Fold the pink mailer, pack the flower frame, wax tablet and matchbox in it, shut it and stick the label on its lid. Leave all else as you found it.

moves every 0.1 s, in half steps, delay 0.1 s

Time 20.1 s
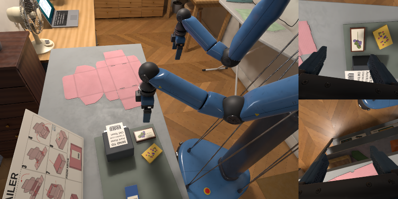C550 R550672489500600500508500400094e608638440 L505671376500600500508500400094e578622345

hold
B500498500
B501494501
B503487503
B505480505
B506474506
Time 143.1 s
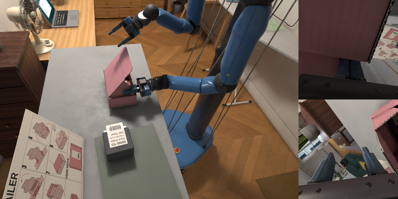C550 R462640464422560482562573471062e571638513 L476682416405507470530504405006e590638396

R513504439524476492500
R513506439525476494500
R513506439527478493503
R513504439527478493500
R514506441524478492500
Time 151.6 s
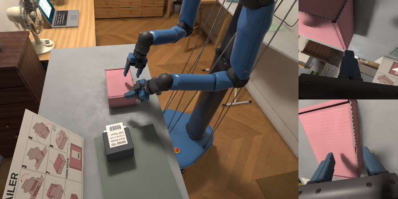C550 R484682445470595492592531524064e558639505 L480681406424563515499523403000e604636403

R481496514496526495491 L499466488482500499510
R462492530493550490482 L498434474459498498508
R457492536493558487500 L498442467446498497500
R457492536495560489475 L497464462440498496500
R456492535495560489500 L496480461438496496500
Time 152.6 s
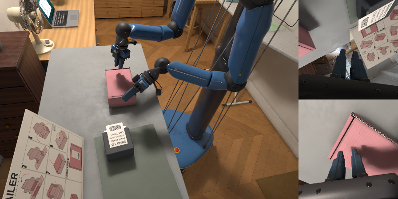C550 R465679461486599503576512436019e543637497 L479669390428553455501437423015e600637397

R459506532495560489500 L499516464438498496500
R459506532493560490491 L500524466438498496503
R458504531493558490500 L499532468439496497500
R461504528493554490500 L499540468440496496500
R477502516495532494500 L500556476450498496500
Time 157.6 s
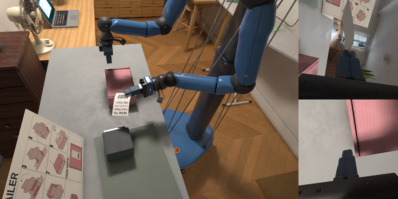C550 R451681471500600500521500402000e526632496 L480665398406511467491401493005e607635393

L513496555503538498500
L511498556503538498500
L510498557505536496500
L508498556506536498500
L504498554506536498500
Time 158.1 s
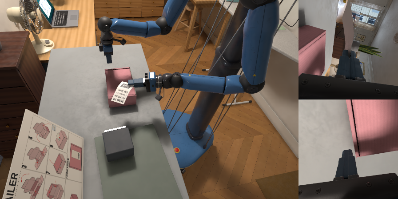C550 R451681471500600500521500402000e526632496 L483664414401514501486401492005e615632391

L504500539503526498500
L503500525503516498500
L501502512502508499500
L501502504
hold
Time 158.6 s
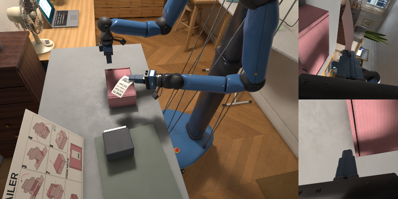C550 R451681471500600500521500402000e526632496 L484664421403516519482402493005e616632394

hold
hold
L496506508500506497500
L493510517501512494500
L492512520502512496500
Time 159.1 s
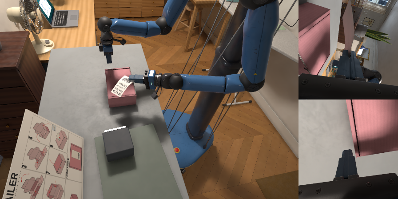C550 R451681471500600500521500402000e526632496 L484665423404517522481402493005e615632394

L492514520502512496500
L494514522501514494500
L491516531503520493500
L488520545504526492500
L489516550505532494500
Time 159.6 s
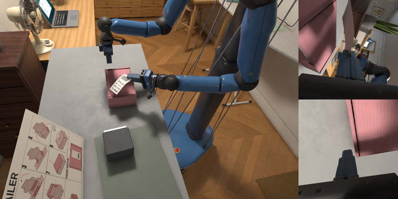C550 R451681471500600500521500402000e526632496 L481669431410522537474403494005e611634396

L494508549505534496500
L496498545506534498500
L499494543507534500500
L501486539508534504500
L502478533510534507500
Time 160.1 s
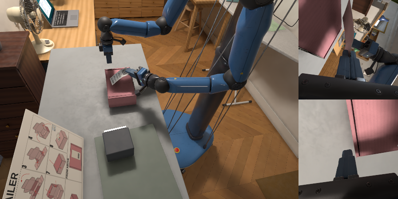C550 R451681471500600500521500402000e526632496 L480670444426520565472404498005e601637400

L502484520506524505500
hold
hold
hold
L501522502
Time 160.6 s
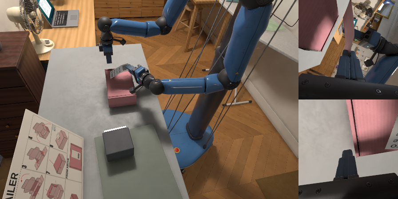C550 R451681471500600500521500402000e526632496 L480667447435515575474403498005e595638401

R501500494 L501544502
R506502461 L500550500
R515504425 L499550498
R519506410 L499550498
R519510410502500499500 L500546497
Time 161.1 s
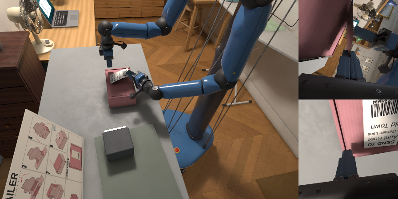C550 R453682460500600500521500402000e526631493 L480679447435515575474403498005e592638401

R517526421 L502528499
R513540439
R508538470
R501526492 L500498503500500500510
R500512500 L500500503500500500508
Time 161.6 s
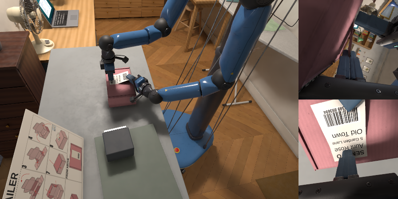C550 R456689444500600501521501402000e524629485 L480684447435515575474403498005e589639401

R501512502
hold
hold
hold
hold
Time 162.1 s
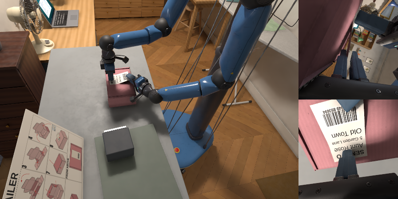C550 R456690444500600500521500402000e524629485 L480684447435515575474403498013e589639401

hold
hold
hold
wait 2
L496500498
hold
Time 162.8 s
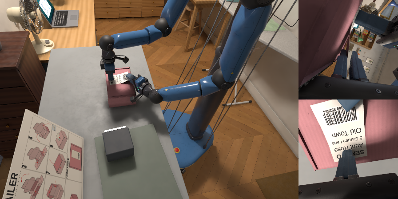C550 R456690444499600500521500402000e524629485 L480684447435515575474403498013e589639401

hold
hold
L522492469
L550482439502500499513
L556466434
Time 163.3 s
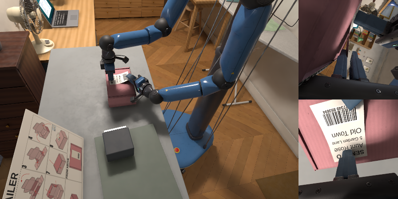C550 R456690444500600500521500402000e524629485 L482683445435515575475403498013e591638401

R501508502 L550448439500500500528
R503492500 L547442442
R510476503 L542446449
R536472509 L526464471
R562484514
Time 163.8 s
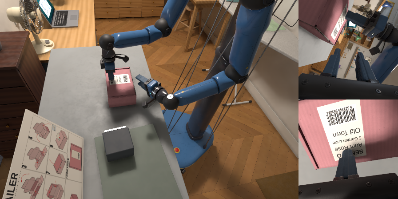C550 R457687444500600500521500402000e525629486 L496671428435516575474404498041e606635410

R551510512
R522530506
R506532501 L499500498
R500518500
R503490500
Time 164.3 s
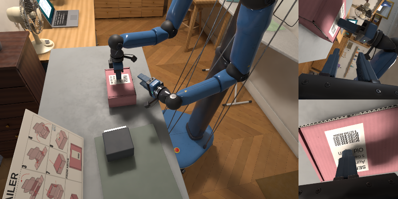C550 R467690446500600500521500402000e533633490 L498669427435516575474403498041e606635411

R511474502
R535476507
R555492512
R543512511
R516524505
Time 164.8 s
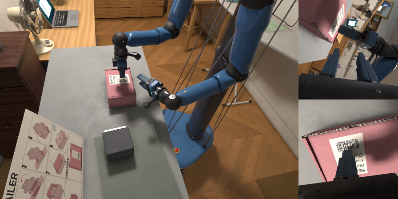C550 R474686448500600500521500402000e539635493 L497669427435515575474403498041e606635411

R503526500
R499520498
R500510500
hold
hold
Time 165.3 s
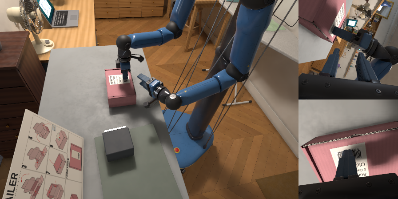C550 R476690448500600500521500402000e541636494 L498669427435515575474403498041e606635411

hold
R501470502
R503434510499500498529
R510436537
R521458566502500499540
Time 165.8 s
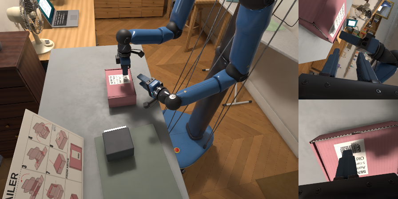C550 R476681450500600500521500402000e541636494 L497669427435516575474403498041e606635411

R528474583502500499540
R528484583500500500540
R516492553500500500534
R505498516
hold
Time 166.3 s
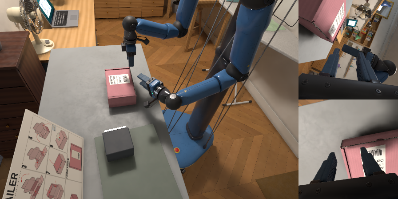C550 R482676468500600499521499402060e551638502 L498669427435516575474403498041e606635411

R499500498
hold
hold
hold
R500498503
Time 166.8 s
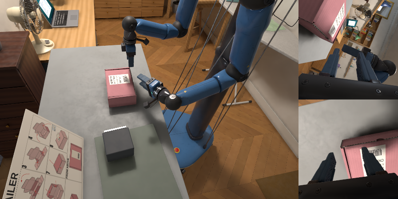C550 R482676467500600500521500402060e551638502 L497669427435515575474403498041e606635411

hold
R500500500
hold
hold
hold
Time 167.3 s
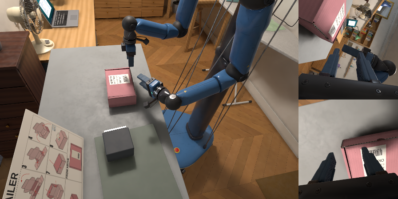C550 R482676468500600500521500402060e551638502 L497669427435515575474403498041e606635411

hold
hold
hold
hold
hold
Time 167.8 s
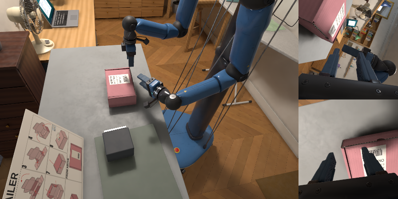C550 R482676468500600500521500402060e551638502 L497669427435516575474403498041e606635411

hold
hold
hold
hold
hold
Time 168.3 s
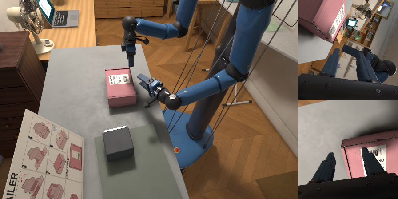C550 R482676468500600500521500402060e551638502 L497669427435516575474403498041e606635411

done
